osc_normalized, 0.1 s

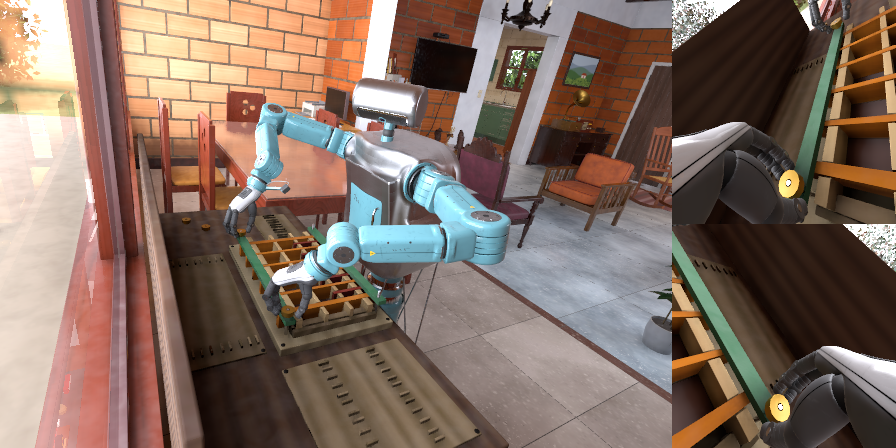R 545 -73 69, 0 -1 -100, 94 35 0, 34, tips 15 22 124, 24 72 126, 6 71 126. L 543 340 69, 0 1 -100, -77 64 1, 33, tips 15 -22 124, 24 -71 126, 6 -71 126. Base. Camera 815 962 586, -46 -79 -40, -88 45 13

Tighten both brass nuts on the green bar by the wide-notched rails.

[0.003, -0.001, -0.003, 0.009, 0.009, 0.185, 0.29, 0.000, 0.000, 0.000, 0.000, 0.000, 0.000, 0.000, 0.000, 0.000, 0.004, -0.003, 0.000, 0.002, 0.004, 0.192, 0.31, 0.000, 0.000, 0.000, 0.000, 0.000, 0.000, 0.000, 0.000, 0.000, 0.000, 0.000, 0.000]
